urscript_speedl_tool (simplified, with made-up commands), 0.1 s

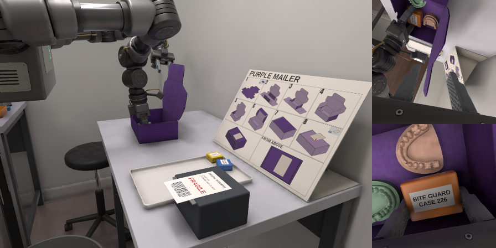R -162 304 895, 13 99 5, 34 0 -94, 75. L -98 89 1140, 19 57 -80, 93 17 33, 44. Base. Camera 330, 0 29 96, 100 0 0

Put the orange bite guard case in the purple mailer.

right: speedl(in_tool([-0.006, 0.003, 0.021, 0.00, 0.00, 0.00]), a=5)
right: rq_move(49)
left: speedl(in_tool([0.000, 0.000, 0.000, 0.00, 0.00, 0.00]), a=5)
left: rq_move(152)
set_base([0.000, 0.000, 0.00])
